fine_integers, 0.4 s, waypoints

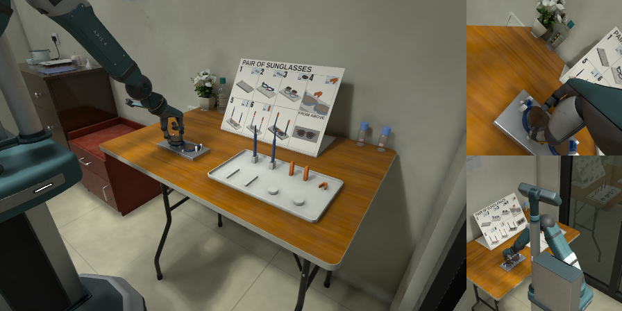R 74 547 38, 3 0 -100, 0 100 0, 21, tips 15 21 124, 15 70 125, 6 44 63. Base. Camera 785 -10 433, -55 69 -48, 79 61 -2
7372,54657,3838,51,31070,5,2145,1474,2072,12421,1494,7041,12546,633,4392,6295,0,0,0

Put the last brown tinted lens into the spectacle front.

7366,54640,3577,-31,31120,204,2663,1451,1591,12444,1476,7497,12592,631,4392,6286,-18,0,-2
